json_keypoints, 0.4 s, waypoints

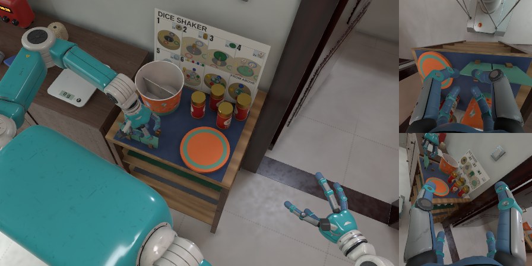R 336 -486 325, 57 76 -33, 78 -62 -7, 126, tips 0 -73 123, 72 0 123, 0 72 123, -72 0 123. L 345 41 137, 4 -30 -95, -79 58 -22, 34, tips 0 24 123, 24 0 123, 0 -24 123, -24 0 123. Camera -47 -351 1150, 41 21 -88, 51 -86 3
{"right": {"points": [267.8, -576.6, 365.1, 278.5, -440.8, 330.9, 392.8, -531.1, 319.9], "thumb": [0.0, -72.6, 123.2], "index": [72.4, 0.0, 123.3], "middle": [0.0, 72.4, 123.3], "ring": [-72.4, 0.0, 123.3]}, "left": {"points": [340.1, 77.4, 251.8, 323.7, 56.9, 131.6, 366.4, 25.7, 143.2], "thumb": [0.0, 23.8, 122.7], "index": [23.8, 0.0, 122.8], "middle": [0.0, -23.7, 122.9], "ring": [-23.5, 0.0, 122.6]}}

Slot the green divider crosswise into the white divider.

{"right": {"points": [268.1, -576.6, 365.1, 278.7, -440.8, 330.9, 393.1, -531.1, 319.9]}, "left": {"points": [347.1, 82.0, 224.5, 333.5, 60.5, 105.0, 369.7, 34.0, 114.5], "thumb": [0.0, 18.1, 122.7], "index": [18.5, 0.0, 122.9], "middle": [0.0, -18.3, 122.9], "ring": [-18.4, 0.0, 122.7]}}
